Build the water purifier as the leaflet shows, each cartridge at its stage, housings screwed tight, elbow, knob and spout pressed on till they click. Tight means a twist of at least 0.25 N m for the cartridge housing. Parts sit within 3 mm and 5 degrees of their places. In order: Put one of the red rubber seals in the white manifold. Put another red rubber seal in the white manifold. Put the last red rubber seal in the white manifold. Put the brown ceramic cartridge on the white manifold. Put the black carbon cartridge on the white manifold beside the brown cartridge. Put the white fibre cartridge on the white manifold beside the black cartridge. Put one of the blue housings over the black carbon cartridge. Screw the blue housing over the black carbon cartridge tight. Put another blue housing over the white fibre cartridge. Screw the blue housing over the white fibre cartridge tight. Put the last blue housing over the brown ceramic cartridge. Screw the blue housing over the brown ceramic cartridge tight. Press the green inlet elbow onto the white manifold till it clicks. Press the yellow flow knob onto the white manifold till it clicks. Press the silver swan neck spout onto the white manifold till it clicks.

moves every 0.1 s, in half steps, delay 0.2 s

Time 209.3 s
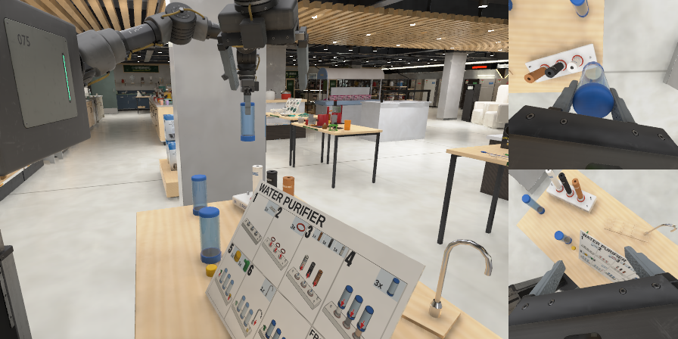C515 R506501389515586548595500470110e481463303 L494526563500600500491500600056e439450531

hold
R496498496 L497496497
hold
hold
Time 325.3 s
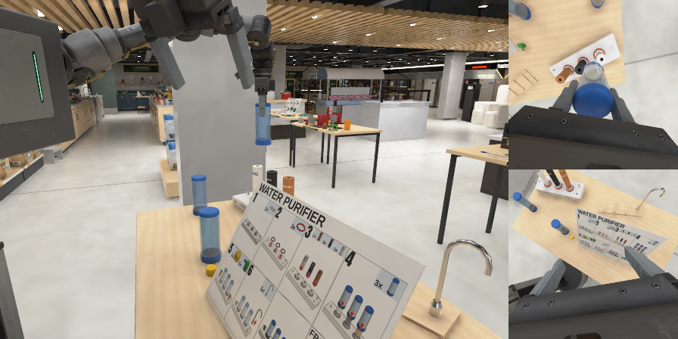C515 R486501364525586544587500451110e444464284 L511527537500600499512501599056e450450515

L486488496
R495498504
hold
hold
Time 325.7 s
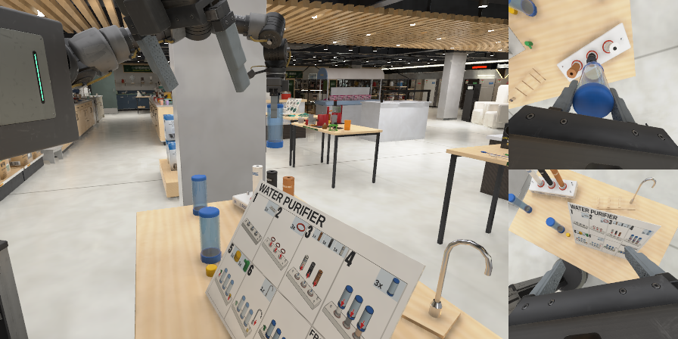C515 R483501355528586543584500446110e437464279 L518526526500600500518500598056e457450509

hold
hold
hold
hold
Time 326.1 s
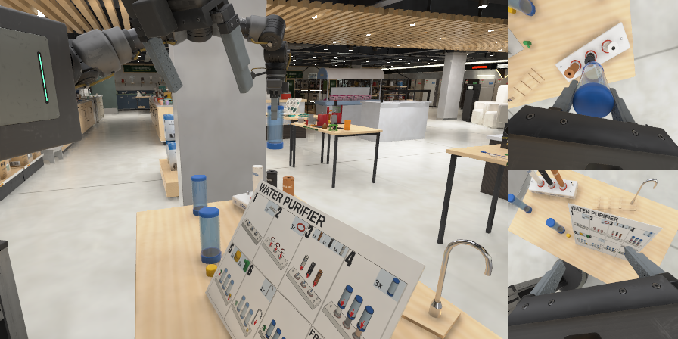C515 R485501357527587542584500446110e437464280 L519528528500600499517501598056e456451509

hold
L502502504
B501500502
B505500513
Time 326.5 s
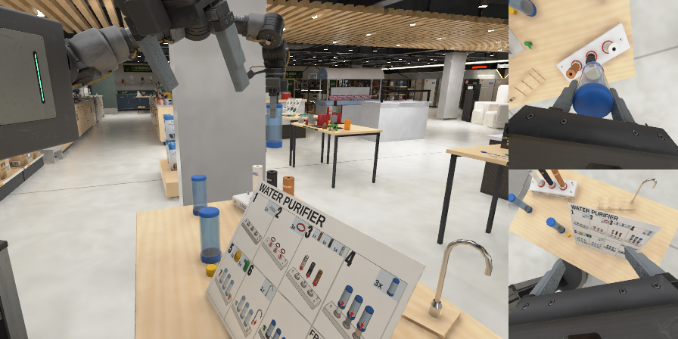C515 R484501356527586542584500446110e437464279 L518527527500600500517500598056e456450509

B513500530
L501500503 B518501543
R508502510 L505508508 B519501544
B514500532
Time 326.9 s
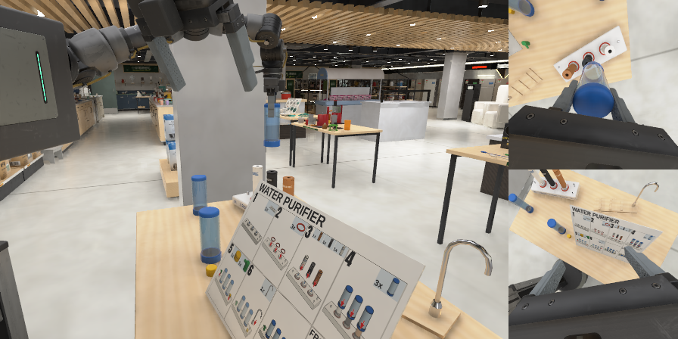C515 R487500360526586544586500449110e444464282 L515526533500600500514500599056e455450513

R499498502 L499500502 B506500513
L493488489
hold
R491498488
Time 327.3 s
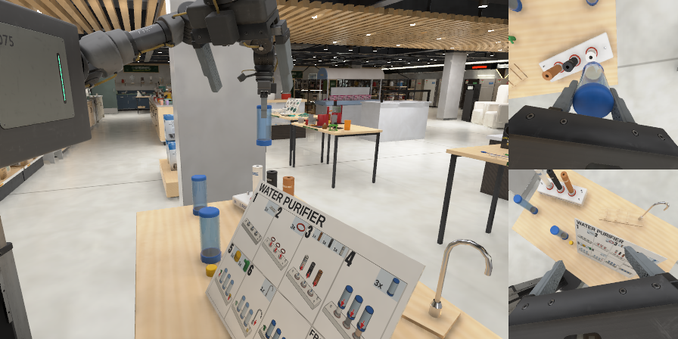C515 R499501376521587545591500458110e461464291 L510529549499600499504501600056e449450522

hold
hold
hold
hold
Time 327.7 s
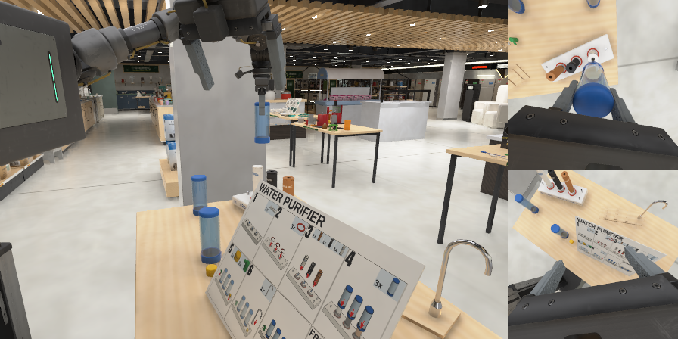C515 R496501372522586546591500458110e460464290 L508526546500600500505500600056e449450521

hold
hold
hold
B503500508
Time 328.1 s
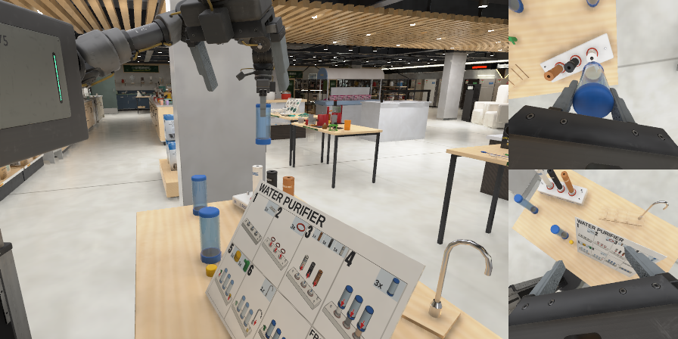C515 R497501373521586546591500458110e460464291 L509527547500600500504500600056e450450521

B510500523
R502500504 L499502504 B517501539
B519501545
R505502507 L502504507 B516501537
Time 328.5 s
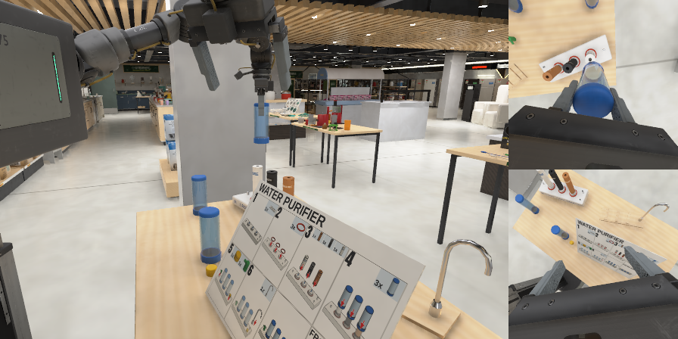C515 R499501376520586546592500460110e465464293 L506527550500600500502500600056e448450523

B509500520
L494494494
R490496487 L494488486
R492496486
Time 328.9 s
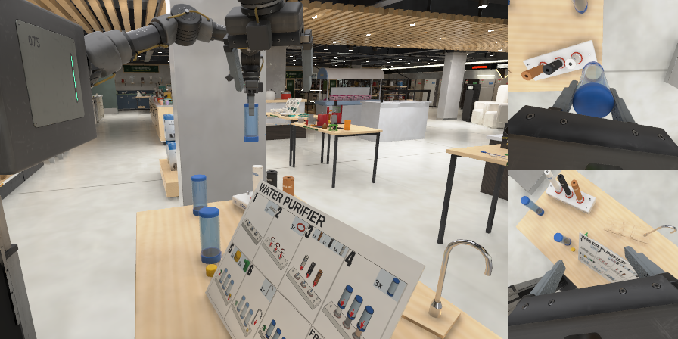C515 R509501393515587548595500470110e482464305 L497528567500600499491501600056e441450532

hold
hold
hold
hold
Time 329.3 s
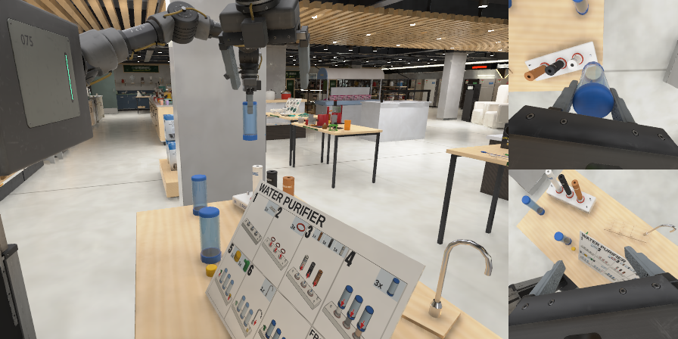C515 R507501390516586548595500470110e482464304 L496526564500600500492500600056e441450532

hold
hold
hold
B499500497
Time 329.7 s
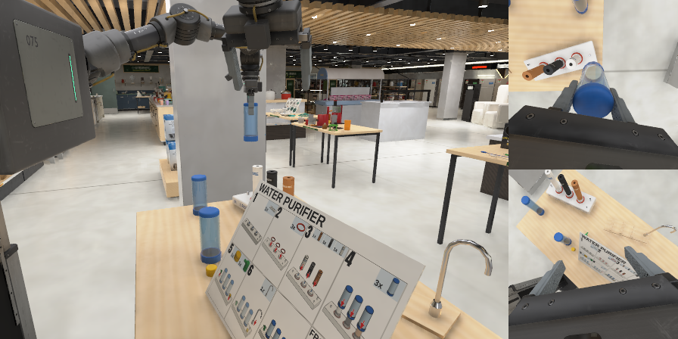C515 R507501391515586548595500470110e482464305 L497527565500600499491501600056e441450532

B494500485
B486500467
L497494494 B481501455
R491496486 B482501456
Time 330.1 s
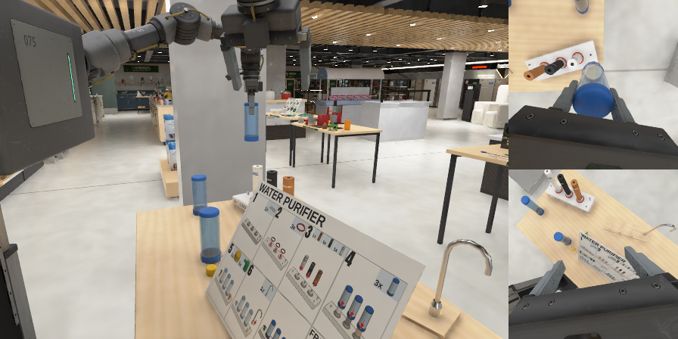C515 R507501390516587548595500468110e480464303 L499528564500600499493501600056e442450531

L496490489 B487500469
hold
R509502515 L506510512
R509502517
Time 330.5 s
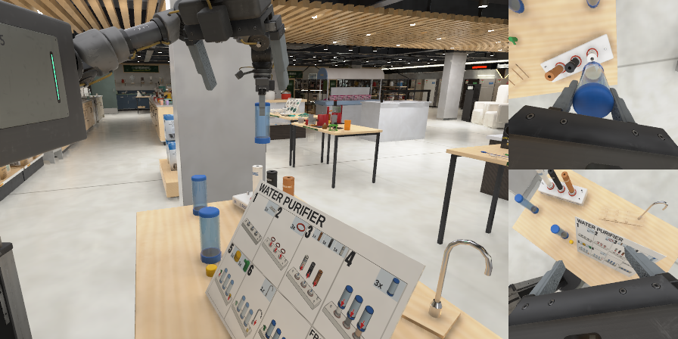C515 R496500371522586546590500457110e460464290 L508526545500600500505500600056e450450520

hold
hold
R491498488 L493488489
hold
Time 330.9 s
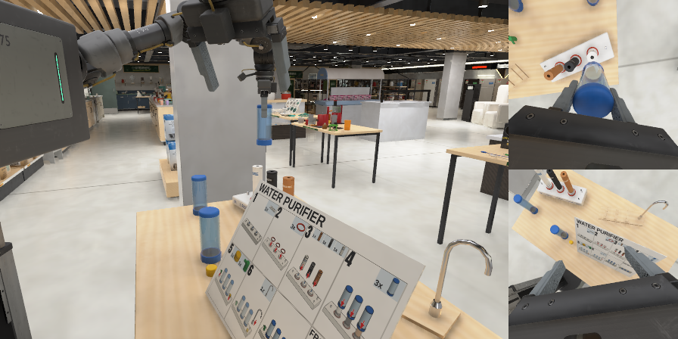C515 R498501374521587545590500457110e460464290 L510528548500600499505501600056e450451521

hold
hold
hold
hold
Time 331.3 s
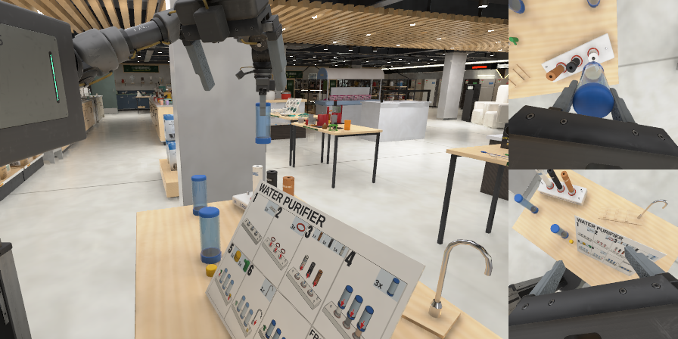C515 R496501372522586546590500457110e460464290 L509527546500600500505500600056e450450521

B504500508
B510500524
L500500503 B517501541
B519501547
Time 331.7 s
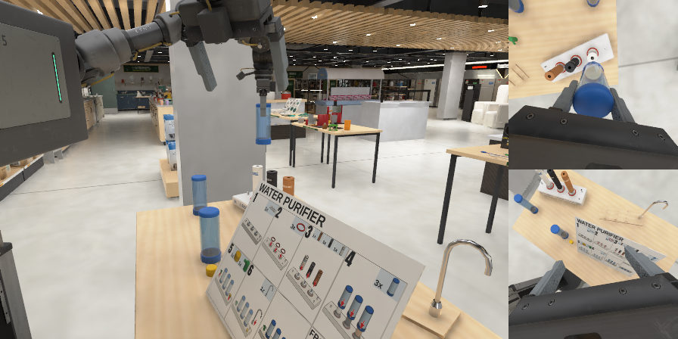C515 R497501373521586546591500458110e461464291 L508527547500600500504500600056e450450521

R507502514 B516501539
R500500506 B508500520
hold
R487494481 L492484483
